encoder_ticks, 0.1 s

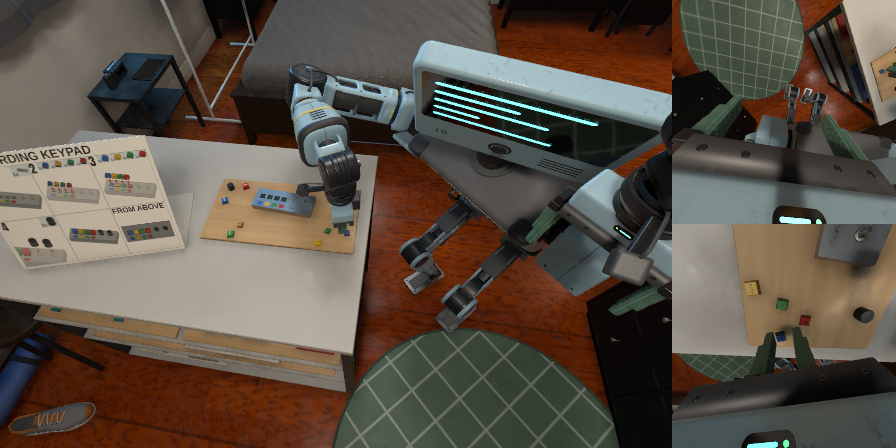R joints 147 41 -93 118 -73 92 -76, 448 -155 49, 0 -1 -100, -45 -89 1, 24. L joints 30 145 53 88 151 -114 44, 355 248 373, 0 0 -100, 0 -100 0, 110. Torso joints 233. Base. Camera 693 236 766, -27 -47 -84, -83 56 -4
3721,2510,987,3387,1223,3096,1182,24,2386,3697,2654,3044,3762,748,2546,110,233,0,0,2048

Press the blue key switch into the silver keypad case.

3716,2493,990,3397,1223,3084,1219,24,2386,3697,2654,3045,3762,748,2546,110,233,0,0,2048
